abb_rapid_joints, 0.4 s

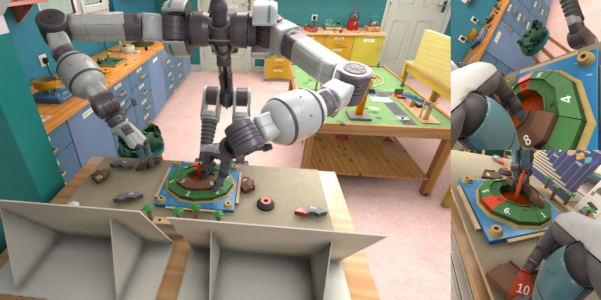R joints 136 72 -136 125 87 -20 5, 548 -224 39, -12 22 -97, 72 69 7, 20, tips 21 28 153, 23 84 155, 9 54 91. L joints 106 38 -87 89 122 -74 -103, 685 45 72, 10 -24 -97, 79 61 -7, 27, tips 21 -26 153, 22 -91 155, 9 -55 80. Torso joints 396. Base. Camera 1430 183 648, -85 -10 -52, -12 99 0
T_ROB_R: MoveAbsJ [135.8,72.0,-136.1,124.5,87.0,-19.5,5.1], vmax, fine, tool0;
T_ROB_R: g_MoveTo 20.4;
T_ROB_R: Set_thumb [21.5,28.3,153.3];
T_ROB_R: Set_index [22.5,84.5,155.1];
T_ROB_R: Set_middle [8.9,53.9,91.2];
T_ROB_L: MoveAbsJ [106.1,37.5,-87.5,89.0,121.8,-74.2,-103.5], vmax, fine, tool0;
T_ROB_L: g_MoveTo 26.7;
T_ROB_L: Set_thumb [21.1,-25.8,153.2];
T_ROB_L: Set_index [21.8,-90.6,154.9];
T_ROB_L: Set_middle [9.0,-55.1,79.9];
Set_torso [395.8];
Set_base [0.0,0.0,0.0];

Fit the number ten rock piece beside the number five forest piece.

T_ROB_R: MoveAbsJ [135.9,72.0,-136.1,124.6,87.0,-19.4,5.1], vmax, fine, tool0;
T_ROB_R: g_MoveTo 4.3;
T_ROB_R: Set_thumb [22.6,43.4,150.0];
T_ROB_R: Set_index [24.5,72.0,152.1];
T_ROB_R: Set_middle [9.0,53.2,84.5];
T_ROB_L: MoveAbsJ [106.2,37.6,-87.4,89.2,121.8,-74.3,-103.3], vmax, fine, tool0;
T_ROB_L: g_MoveTo 30.1;
T_ROB_L: Set_thumb [21.2,-23.9,153.2];
T_ROB_L: Set_index [21.2,-92.2,154.9];
T_ROB_L: Set_middle [9.0,-54.4,90.7];
Set_base [0.0,-0.1,0.0];
